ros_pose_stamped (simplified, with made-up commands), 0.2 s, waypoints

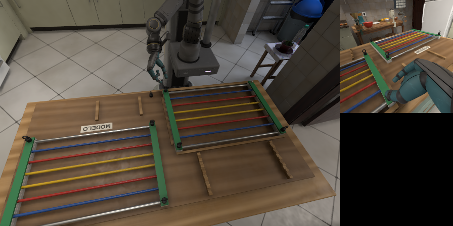R 436 -241 100, 54 51 -67, 59 -80 -13, 12, tips 12 22 105, 13 57 106, 5 36 62. Base. Camera 966 -345 612, -56 16 -82, 19 98 6
pose: {position: {x: 0.4360, y: -0.2408, z: 0.1003}, orientation: {x: -0.877, y: -0.261, z: -0.361, w: 0.182}}
gripper: {position: 0.0122}
thumb: {thumb_x: 0.0125, thumb_y: 0.0219, thumb_z: 0.1046}
index: {index_x: 0.0126, index_y: 0.0572, index_z: 0.1056}
middle: {middle_x: 0.0053, middle_y: 0.0363, middle_z: 0.0618}
base: {forward: 0.0000, left: 0.0000, turn_left: 0.000}

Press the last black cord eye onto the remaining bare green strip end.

pose: {position: {x: 0.4217, y: -0.2933, z: 0.0792}, orientation: {x: -0.887, y: -0.222, z: -0.368, w: 0.166}}
gripper: {position: 0.0127}
thumb: {thumb_x: 0.0124, thumb_y: 0.0214, thumb_z: 0.1046}
index: {index_x: 0.0126, index_y: 0.0573, index_z: 0.1055}
middle: {middle_x: 0.0053, middle_y: 0.0364, middle_z: 0.0620}
base: {forward: -0.0001, left: 0.0001, turn_left: 0.000}
